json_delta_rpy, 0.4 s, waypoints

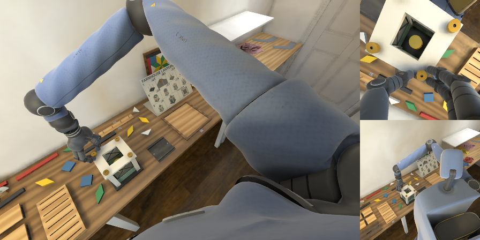R 629 220 207, 0 -1 -100, -74 67 0, 29, tips 0 -26 176, 15 24 178, -15 25 179. Base. Camera 128 -32 895, 58 -26 -77, -40 -91 0

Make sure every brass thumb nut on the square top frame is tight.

{"arm": {"position": {"x": 0.7, "y": 0.6, "z": -1.2}, "rotation": {"roll": 0.1, "pitch": 0.1, "yaw": 0.4}, "grip": 0.15, "thumb": {"thumb_x": 0.0, "thumb_y": 4.0, "thumb_z": 0.0}, "index": {"index_x": 0.0, "index_y": -4.0, "index_z": 0.0}, "middle": {"middle_x": 0.0, "middle_y": -0.6, "middle_z": -0.5}}}
